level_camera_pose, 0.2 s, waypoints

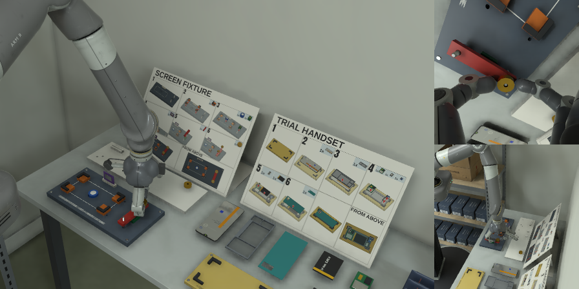R -146 917 975, 1 100 0, 5 0 100, 29, tips 0 -28 158, 30 124 158, 0 24 160, -30 124 157. Base. Camera 964, 5 58 82, 100 -8 0
R463729494501600500505500600029t500500500i500500500m500500500r500500500 B500500500

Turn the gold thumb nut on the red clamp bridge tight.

R464729494501600500502500600029t500500499i500501499
